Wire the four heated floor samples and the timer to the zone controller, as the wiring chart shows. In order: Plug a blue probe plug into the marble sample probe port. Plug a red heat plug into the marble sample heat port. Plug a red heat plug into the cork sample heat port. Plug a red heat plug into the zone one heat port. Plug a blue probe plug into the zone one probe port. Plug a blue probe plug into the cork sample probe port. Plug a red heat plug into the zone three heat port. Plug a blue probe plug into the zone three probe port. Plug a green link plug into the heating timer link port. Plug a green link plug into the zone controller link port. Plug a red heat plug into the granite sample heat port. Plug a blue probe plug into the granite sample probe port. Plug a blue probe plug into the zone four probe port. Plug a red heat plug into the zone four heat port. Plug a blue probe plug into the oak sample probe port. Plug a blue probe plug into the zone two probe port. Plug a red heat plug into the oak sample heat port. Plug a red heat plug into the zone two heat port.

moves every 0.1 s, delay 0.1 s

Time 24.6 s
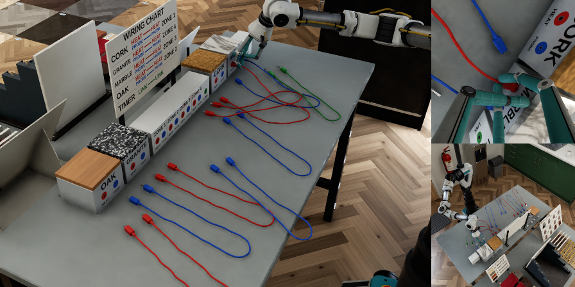C538 R522723643461590520420456540024t500537673i506495700m491495700e638672607

R497499502
R500500500
R504500498e509498504
R506500497
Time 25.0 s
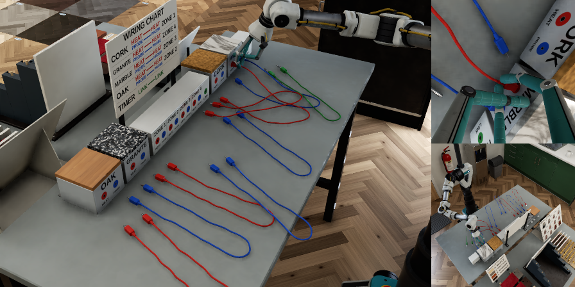C538 R523724643461590520420456540022t500537673i506500700m491500700e640672607

R505499497
Ri498502499m507502499
Ri497500498m511500497
R500498500i496497497m515498496
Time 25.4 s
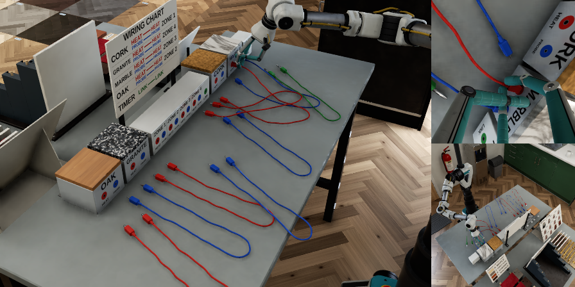C538 R524724642460589520420455540024t500537673i507505700m491504701e642672608

Ri494497496m517498494
Ri491497496m517498494
Ri507506498m495508498
Rm494508498
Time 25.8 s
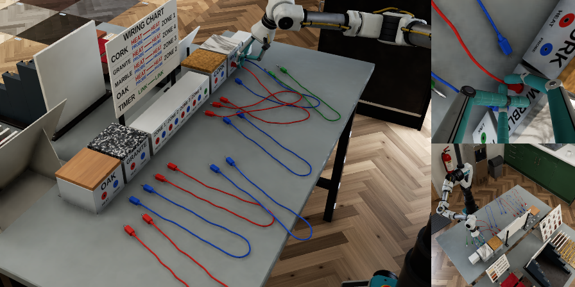C538 R524724643460589520420455540023t500537673i509503699m495503699e642672608

Ri507508498m494507498
Ri506504501m488509501
Ri502500502m483510504
Ri500498502m485506504
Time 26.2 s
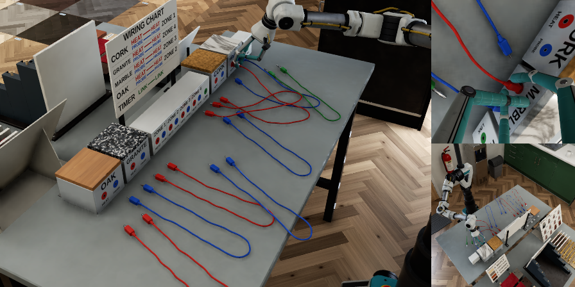C538 R524724642460589520420455540041t500537673i518511699m481513699e643672608

Rm498498502
Rm506495500
Ri500501500m508495499
Rm505497499
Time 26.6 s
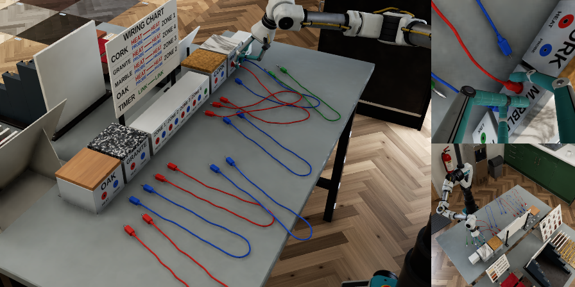C538 R524724642460589520420455540040t500537673i517509699m480511701e643672608

hold
hold
R503491495
R504484490
R500478477500499500500
